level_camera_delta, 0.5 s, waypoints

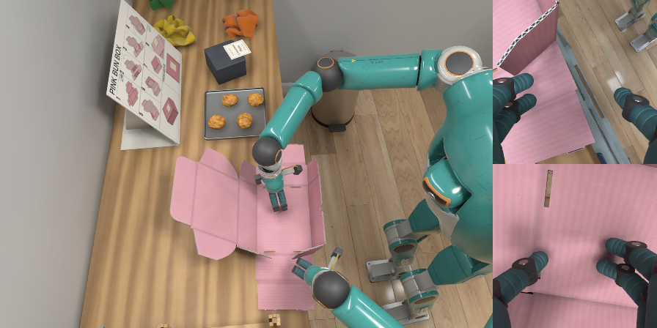R 27 1096 595, 11 99 2, 22 -1 -98, 53, tips 0 -36 145, 12 38 146, -12 29 145. L 124 1062 342, 1 91 41, 86 20 -46, 80, tips 0 49 146, 12 -49 146, -12 -48 146. Base. Camera 1115, -5 84 54, 100 5 0

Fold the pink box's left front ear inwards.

R504518501503499497529t500489501i500499500m500536501 L501498483500500500500t500500500i500501500m500501500 B500500500
